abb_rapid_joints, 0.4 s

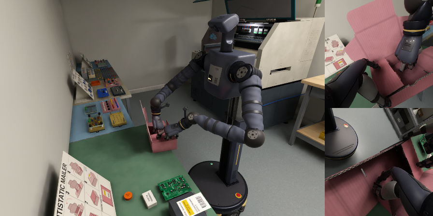R joints 44 23 -61 89 52 -80 -55, 505 -82 886, 26 -37 -89, -19 89 -42, 16, tips 24 45 122, 22 61 122, 1 91 118, -10 40 67, -21 39 61. L joints 29 45 -60 119 14 -52 66, 480 86 944, 13 -32 -94, -97 17 -19, 96, tips 16 11 122, 24 -94 127, 7 -108 124, -10 -41 66, -21 -39 59. Torso joints 813. Base. Camera 791 947 1613, -28 -85 -45, -94 34 -5
T_ROB_R: MoveAbsJ [43.6,23.0,-60.9,88.8,51.9,-79.9,-54.7], vmax, fine, tool0;
T_ROB_R: g_MoveTo 15.9;
T_ROB_R: Set_thumb [23.7,44.6,122.0];
T_ROB_R: Set_index [21.6,60.6,122.3];
T_ROB_R: Set_middle [1.3,90.6,118.2];
T_ROB_R: Set_ring [-9.8,40.4,66.6];
T_ROB_R: Set_little [-21.3,38.6,60.7];
T_ROB_L: MoveAbsJ [29.0,44.8,-59.9,118.6,14.1,-52.0,66.2], vmax, fine, tool0;
T_ROB_L: g_MoveTo 96.0;
T_ROB_L: Set_thumb [16.2,10.9,122.3];
T_ROB_L: Set_index [23.6,-93.9,126.9];
T_ROB_L: Set_middle [6.5,-108.1,124.1];
T_ROB_L: Set_ring [-9.7,-40.7,66.0];
T_ROB_L: Set_little [-21.5,-38.8,59.4];
Set_torso [813.0];
Set_base [0.0,0.0,0.0];

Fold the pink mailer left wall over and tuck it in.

T_ROB_R: MoveAbsJ [43.7,22.4,-61.6,87.0,51.9,-80.3,-55.3], vmax, fine, tool0;
T_ROB_R: g_MoveTo 1.2;
T_ROB_R: Set_thumb [20.6,57.8,116.2];
T_ROB_R: Set_index [21.6,54.0,120.2];
T_ROB_R: Set_middle [3.0,97.7,120.1];
T_ROB_R: Set_ring [-9.8,40.6,66.3];
T_ROB_R: Set_little [-21.1,38.9,60.8];
T_ROB_L: MoveAbsJ [36.2,37.6,-65.1,116.0,16.6,-67.8,57.7], vmax, fine, tool0;
T_ROB_L: g_MoveTo 87.8;
T_ROB_L: Set_thumb [15.2,7.9,123.3];
T_ROB_L: Set_index [23.4,-104.8,124.3];
T_ROB_L: Set_middle [5.8,-104.7,126.2];
T_ROB_L: Set_little [-21.2,-39.5,59.6];
Set_torso [811.9];
